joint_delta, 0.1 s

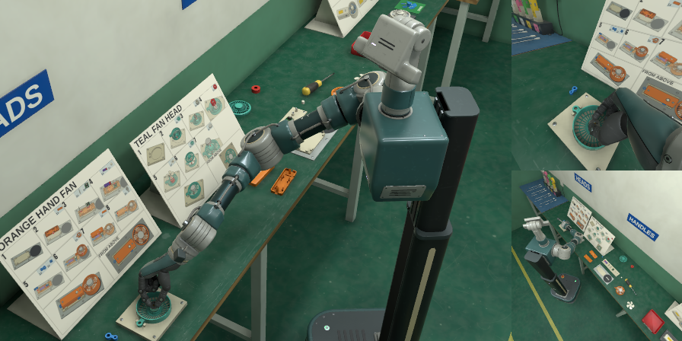R joints 62 0 -83 60 25 -49 98, 657 206 37, 9 48 -87, 98 -20 0, 1, tips 15 35 123, 16 58 124, 7 44 68, -10 40 60, -21 40 55. Torso joints 715. Base. Camera 419 1184 1337, -2 -75 -66, -100 3 0

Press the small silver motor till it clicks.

R501502501502501499499501t500499500i500501500m500500499r500501498l500501499 B500500500
